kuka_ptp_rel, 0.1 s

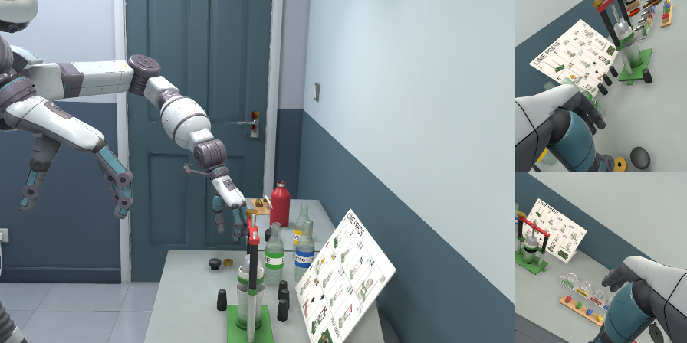R joints -1 65 59 129 79 -97 17, 432 -542 445, 0 0 -100, 100 0 0, 119, tips 21 -14 152, 30 130 154, 6 130 155. L joints 116 53 -125 107 74 -25 17, 682 188 121, 0 0 -100, -70 71 0, 47, tips 21 -24 153, 30 -92 155, 6 -92 155. Torso joints 510. Base. Camera 658 -1318 702, 7 97 -25, 100 -6 4

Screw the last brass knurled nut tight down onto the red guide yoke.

R: PTP_REL {A1 0.11, A2 0.05, A3 0.14, A4 -0.09, A5 0.11, A6 -0.04, A7 -0.04}
L: PTP_REL {A1 -2.49, A2 -0.07, A3 1.26, A4 -1.03, A5 -1.69, A6 0.49, A7 0.35}
L: GRIP(47.3)
SET_torso({t1 -1.0})
